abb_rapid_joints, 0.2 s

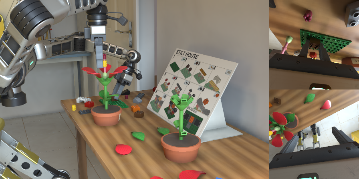R joints 143 42 -111 104 -49 98 -123, 362 -178 280, 0 0 -100, 0 -100 0, 110. L joints 98 43 -112 73 -61 97 -139, 441 274 31, -46 -11 -88, 25 -97 0, 30. Torso joints 220. Base. Camera 338 -1297 475, 12 96 -26, 99 -13 -2
T_ROB_R: MoveAbsJ [143.0,42.0,-110.8,103.6,-49.4,98.0,-122.8], vmax, fine, tool0;
T_ROB_R: g_MoveTo 110.0;
T_ROB_L: MoveAbsJ [98.4,42.9,-112.3,73.3,-60.7,97.4,-138.9], vmax, fine, tool0;
T_ROB_L: g_MoveTo 30.4;
Set_torso [220.2];
Set_base [0.0,0.0,0.0];

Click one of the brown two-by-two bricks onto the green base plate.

T_ROB_R: MoveAbsJ [142.9,41.9,-110.8,103.5,-49.4,98.0,-122.8], vmax, fine, tool0;
T_ROB_L: MoveAbsJ [97.8,43.1,-112.4,73.8,-61.0,96.5,-138.7], vmax, fine, tool0;
T_ROB_L: g_MoveTo 0.4;
Set_base [0.0,-0.1,0.0];
